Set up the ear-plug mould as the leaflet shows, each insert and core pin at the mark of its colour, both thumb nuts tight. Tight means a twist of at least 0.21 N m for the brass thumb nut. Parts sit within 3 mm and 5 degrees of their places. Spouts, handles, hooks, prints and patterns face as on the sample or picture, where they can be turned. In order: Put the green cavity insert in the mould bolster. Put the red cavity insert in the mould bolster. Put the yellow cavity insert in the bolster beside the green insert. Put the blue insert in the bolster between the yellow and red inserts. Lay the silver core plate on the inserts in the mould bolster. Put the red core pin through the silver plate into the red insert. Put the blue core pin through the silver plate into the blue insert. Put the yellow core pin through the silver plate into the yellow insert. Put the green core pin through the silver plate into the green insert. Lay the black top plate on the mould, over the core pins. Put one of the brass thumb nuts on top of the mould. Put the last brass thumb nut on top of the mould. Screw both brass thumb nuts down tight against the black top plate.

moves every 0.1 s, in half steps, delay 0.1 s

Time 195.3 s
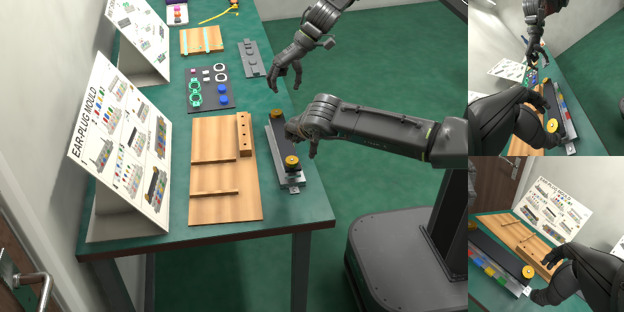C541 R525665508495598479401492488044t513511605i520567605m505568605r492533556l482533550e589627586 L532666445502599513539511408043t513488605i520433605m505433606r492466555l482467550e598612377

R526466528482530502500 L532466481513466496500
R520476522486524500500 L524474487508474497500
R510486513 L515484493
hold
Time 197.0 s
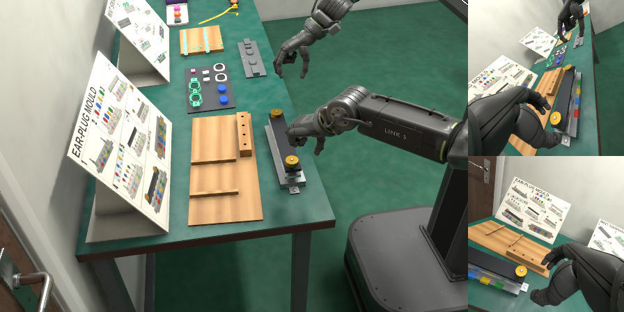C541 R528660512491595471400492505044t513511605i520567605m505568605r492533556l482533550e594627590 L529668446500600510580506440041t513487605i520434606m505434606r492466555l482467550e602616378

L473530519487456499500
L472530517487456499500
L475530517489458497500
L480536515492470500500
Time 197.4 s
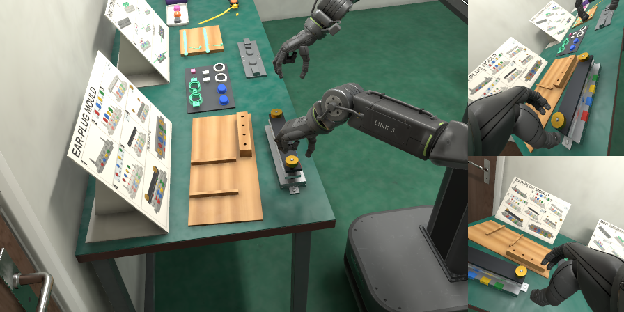C541 R528660512491595471400492505044t513511605i520567605m505568605r492533556l482533550e594627590 L524674449500600503592501462041t513487605i520434606m505434606r492466555l482467550e600624386

L489542509494480500500
R503498500 L496540504497490500500
L500534500
L503522500
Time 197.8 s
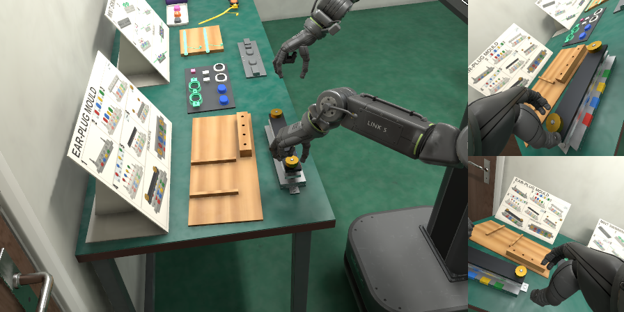C541 R528660512491595471400492505044t513511605i520567605m505568605r492533556l482533550e594627590 L522680450500600501595500470041t513487605i520434606m505434606r492466555l482467550e599628391

hold
hold
R503500500
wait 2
L501498499t500495500i500505500m500506500
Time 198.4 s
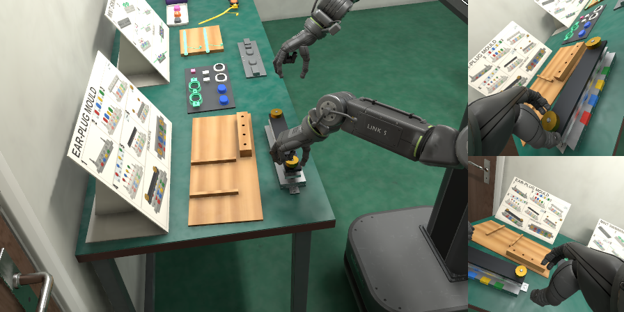C541 R528660512491595471400492505044t513511605i520567605m505568605r492533556l482533550e594627590 L522682451500600501595500470041t513487605i520434606m505434606r492466555l482467550e599629392

L500498497500504500500
L500498497500520500500t500495500i500506500m500506500
L501500499500542500500t500495500i500506500m500506500
L501500501500558500500t500495500i500506500m500506500e471456475
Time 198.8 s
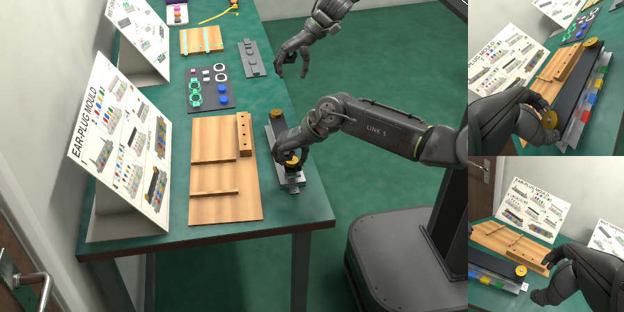C541 R528660512491595471400492505044t513511605i520567605m505568605r492533556l482533550e594627590 L522682450500600500592500461029t513482605i520441606m505442606r492466555l482467550e598627390

L500498500500560500500t500500499i500501500m500506500
L500498500500542500500t500492498i499505499m500504498
L501498499500522500500t501479494i499511497m500508496r500500498l500500498
Lt502468488i498517494m500512493
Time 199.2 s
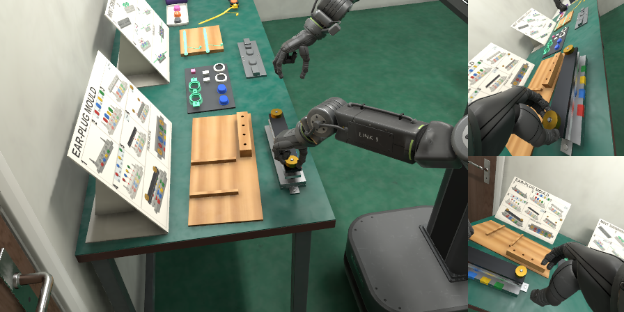C541 R528660512491595471400492505044t513511605i520567605m505568605r492533556l482533550e594627590 L522682450500600500578500438025t514481604i520442606m505445605r492466555l482467550e594621387

Lt502467487i498518494m500513494r500500497l501500498
Li497519494m499514494l501499498
Lm499514494r500500498
Lr500500498l500500498
Lr500500498l500500498
L501496501
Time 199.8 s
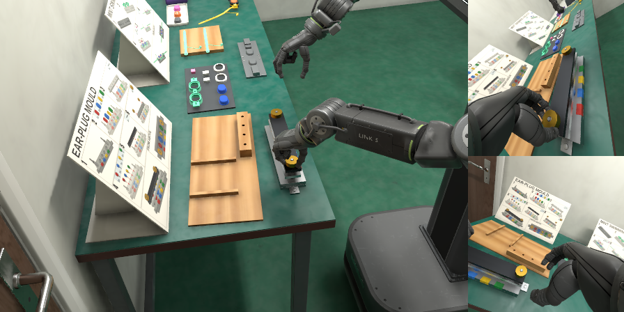C541 R528660512491595471400492505044t513511605i520567605m505568605r492533556l482533550e595627590 L522682450500600500578500437023t514480604i520442606m504446605r492466550l482467545e594621387

L501494501i498519493r500500498l500500498
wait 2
L501496501501516501500r500499499l500499499
L501496501501530501500
L501494501501528501500
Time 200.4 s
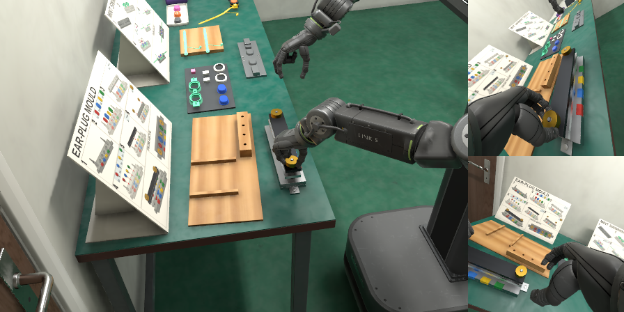C541 R528660512491595471400492505044t513511605i520567605m505568605r492533556l482533550e594627590 L522682450500600500575500434023t514480604i521443606m504446605r492466548l482466544e593620387

hold
Lt499467487m501512495r499499499l500499499
hold
hold
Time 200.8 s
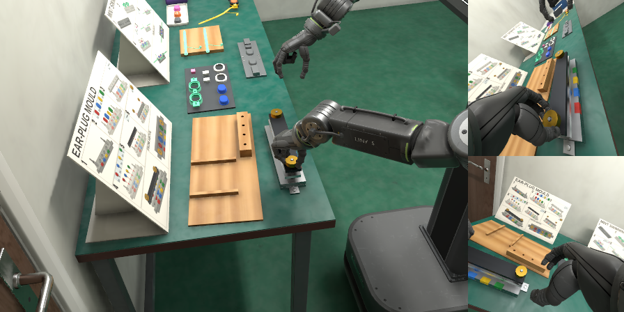C541 R528660512491595471400492505044t513511605i520567605m505568605r492533556l482533550e595627590 L522682450500600501568501427023t516480605i520443606m505446605r491465547l482465542e592619387

L503496503t497467486m500512494r500499499
Lt499459479i497523491m499517491
Lt500457477i496525490m499518490
L503496503499508501500t500457476
L499496501499522501500m504518490
L499496501500526500500
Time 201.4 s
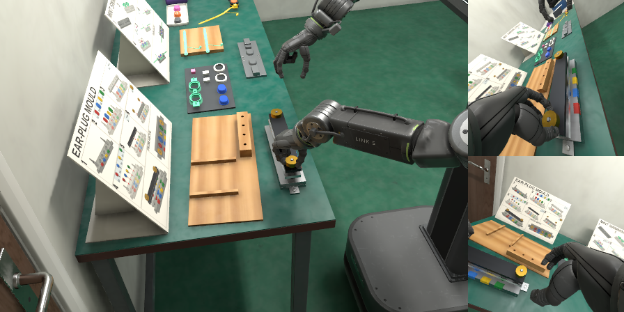C541 R529660512490595471400492505044t513511605i520567605m505568605r492533556l482533550e594627590 L522682450500600500567500426020t514479604i524444605m499448604r492464547l482465542e592618387

L499494501500520500500
hold
Li492523489m505518489
hold
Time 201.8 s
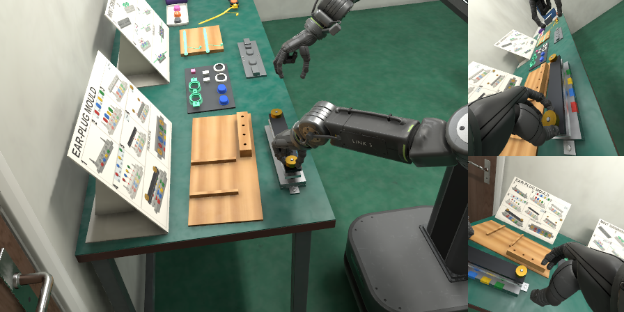C541 R529660512491595471400492505044t513511605i520567605m505568605r492533556l482533550e594627590 L523682450500600500559500419019t516478604i525445605m499449604r492464547l482465542e591617387

hold
L499496501t499467486i497520493m503516492
Lt497487497i500508498m500505498
Lt498500500i501500500m498500500
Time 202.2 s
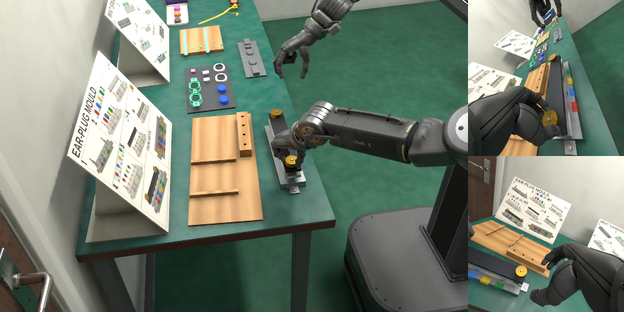C541 R528660512491595471400492505044t513511605i520567605m505568605r492533556l482533550e594627590 L522682450500600500559500419022t518480605i520443605m504447605r492464547l482465542e590617387

Lt497500499i502499500m497499500
Lt498500499i502498500m499497500
Lt498500499i501498500m499497500
Lt498503500i500495500m499494500r500501501l500501501
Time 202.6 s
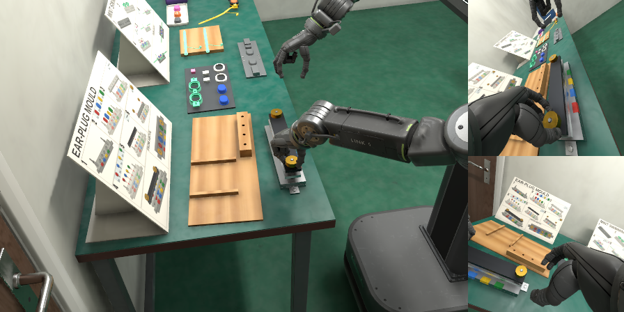C541 R529660512490595471400492505044t513511605i520567605m505568605r492533556l482533550e595627590 L522682451500600500558500419028t517483604i522441605m501445605r492464547l482465542e590617387

Lt497508500i499490500m501489501l501502502
Lt496508500i499492500m502489500r500500504l500501503
Lt498504500i499496500m503493500r500501503l501502504
Lt499500500m503497500r500501506l500501505
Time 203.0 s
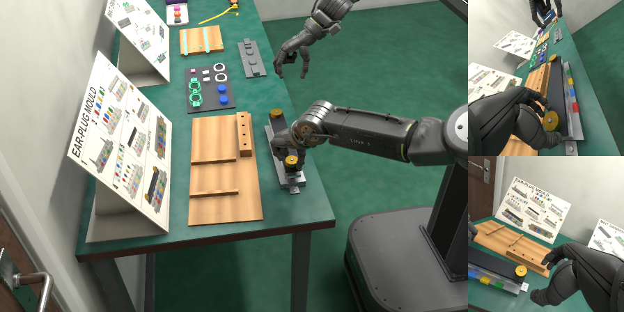C541 R528660512491595471400492505044t513511605i520567605m505568605r492533556l482533550e594627590 L522682451500600500558500419045t513490604i521432606m502434605r492465549l482466545e590617387

hold
Lr500500504
Lt500499500m501500500l501500501
Lr500500501
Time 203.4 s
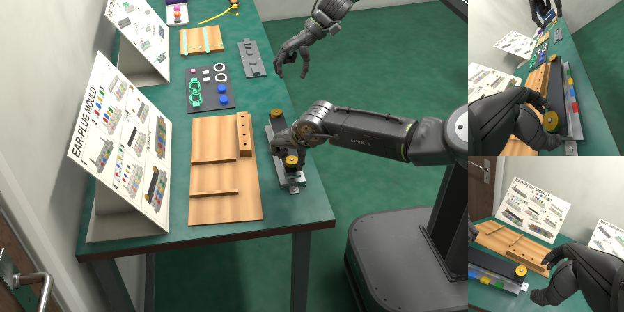C541 R528660512491595471400492505044t513511605i520567605m505568605r492533556l482533550e594627590 L522682451500600500558500419044t513489604i521432606m505433605r492466555l482467549e590617387

Ll500500501
hold
Li499500500
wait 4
L503500500
hold
hold
L504482499
L506464497501496499500
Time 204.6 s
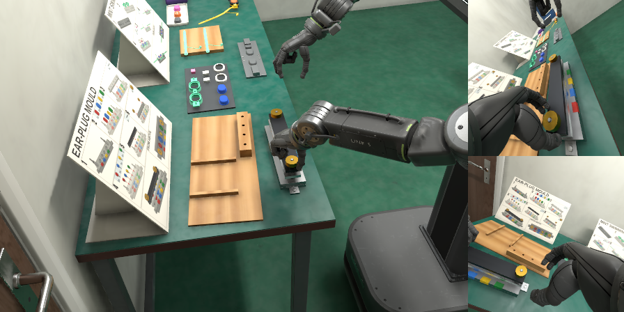C541 R528660512491595471400492505044t513511605i520567605m505568605r492533556l482533550e594627590 L522681451500600500558500419044t513489604i520432606m505433605r492466555l482467550e590617387

L517450491506484500500
L527448484511472500500
L535452478514464500500
L539454477517460500500
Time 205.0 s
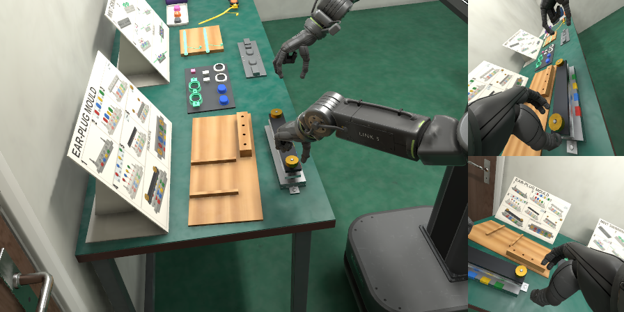C541 R528660512491595471400492505044t513511605i520567605m505568605r492533556l482533550e595627590 L525673448500600505569504427044t513489604i520432606m505433605r492466555l482467550e596615381

L539456477518458498500
L541456478518458498500
L539456477518458498500
L538458478517460500500
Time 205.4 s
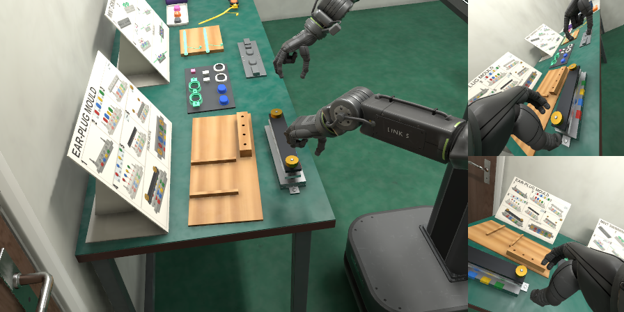C541 R528660512491595471400492505044t513511605i520567605m505568605r492533556l482533550e594627590 L532666445498599515584510447044t513489604i520432606m505433605r492466555l482467550e606614375

L532466481514466500500
L525474488511476500500
L515486493506486500500
hold
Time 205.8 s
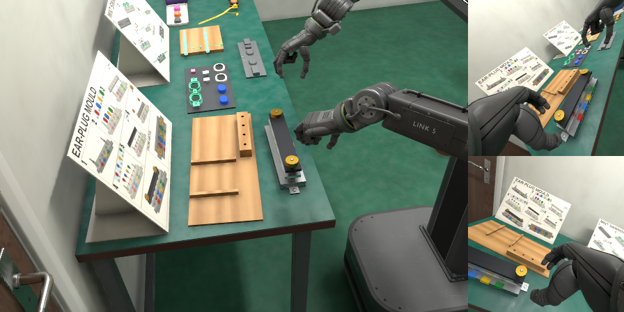C541 R529660512491595471400492505044t513511605i520567605m505568605r492533556l482533550e594627590 L536661442495597522592513462044t513489604i520432606m505433605r492466555l482467550e613612372

hold
hold
hold
hold
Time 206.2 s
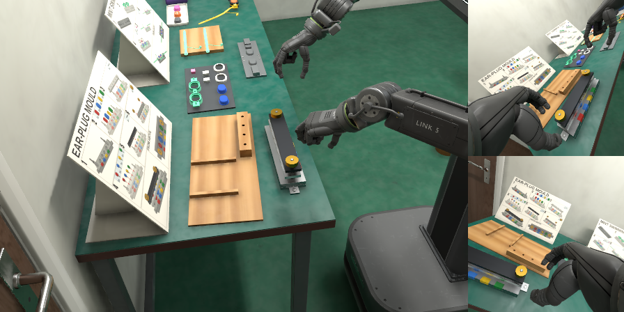C541 R528660512491595471400492505044t513511605i520567605m505568605r492533556l482533550e594627590 L536661442495597522592513463044t513489604i520432606m505433605r492466555l482467550e613612371

hold
hold
L501498501
hold
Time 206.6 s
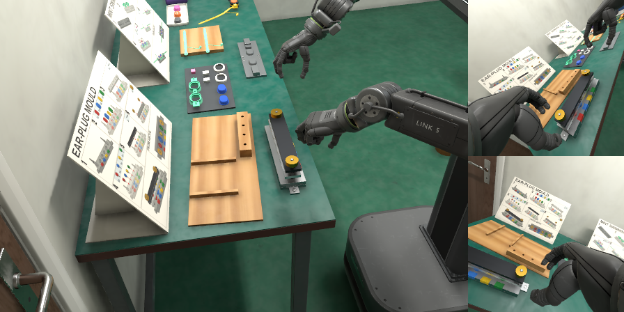C541 R528660512491595471400492505044t513511605i520567605m505568605r492533556l482533550e594627590 L536661442495597522592513463044t513489604i520432606m505433605r492466555l482467550e613612371

done
